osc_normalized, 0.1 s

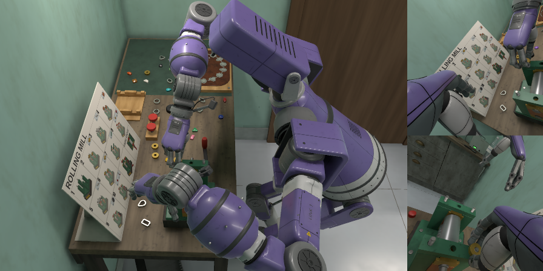R 414 104 191, 2 5 -100, 34 94 6, 16, tips 10 31 123, 24 59 124, 6 65 125, -10 43 55. L 448 310 273, 0 0 -100, -77 64 0, 96, tips 15 12 123, 21 -106 124, 4 -106 125, -13 -107 122. Base. Camera 314 819 1095, 2 -67 -74, -100 -3 -1

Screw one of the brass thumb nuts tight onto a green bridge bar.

[0.000, 0.000, 0.000, 0.000, 0.000, 0.000, 0.97, -0.025, -0.057, 0.032, 0.006, 0.022, 0.006, 0.003, 0.034, 0.019, 0.000, 0.000, 0.000, 0.000, 0.000, 0.000, 0.000, 0.000, 0.000, -1.00, 0.000, 0.000, 0.000, 0.000, 0.000, 0.000, 0.000, 0.000, 0.000, 0.000, 0.000, 0.000, 0.000, 0.000, 0.000]
